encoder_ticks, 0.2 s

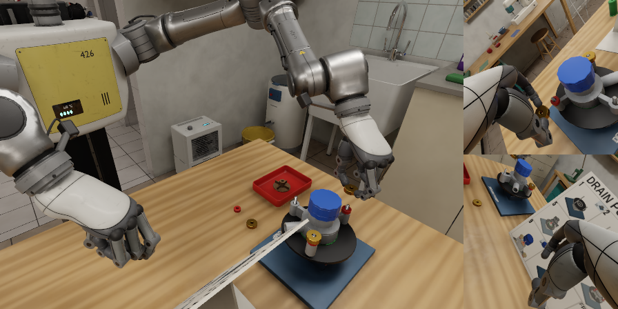R joints 99 74 -105 130 55 -44 70, 601 -177 132, 0 0 -100, 90 43 0, 23, tips 15 24 122, 17 78 124, 7 47 80, -11 44 71. L joints 102 52 -110 83 100 -32 23, 809 200 130, 0 0 -100, -88 47 0, 10, tips 17 -32 122, 18 -70 123, 7 -48 72, -11 -45 64. Torso joints 631. Base. Camera 899 -278 477, -55 65 -53, 76 65 0
3172,2888,856,3532,2674,1542,2843,23,15,24,122,17,78,124,7,47,80,-11,44,71,3209,2644,799,2989,3181,1689,2311,10,17,-32,122,18,-70,123,7,-48,72,-11,-45,64,631,0,0,2048

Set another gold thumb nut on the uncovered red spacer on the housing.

3172,2887,856,3533,2673,1542,2844,22,15,24,122,17,77,124,7,47,80,-11,44,71,3214,2607,803,2966,3176,1682,2334,0,17,-36,121,18,-66,122,7,-47,72,-11,-45,64,631,0,0,2048
